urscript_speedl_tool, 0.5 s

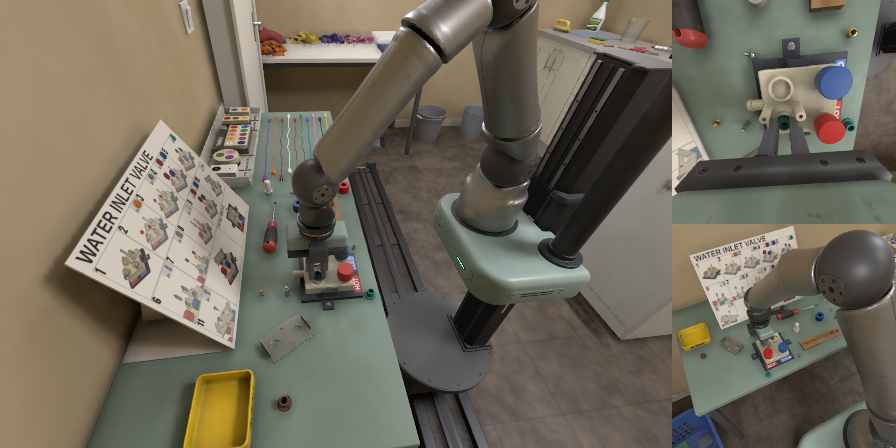R -25 506 410, 0 100 -1, 99 0 12, 14. Base. Camera 1379, 2 67 74, 100 -3 0

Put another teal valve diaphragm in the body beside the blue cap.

speedl(in_tool([0.000, 0.000, 0.000, 0.00, 0.00, 0.00]), a=5)
rq_move(187)
set_base([0.000, 0.000, 0.000])
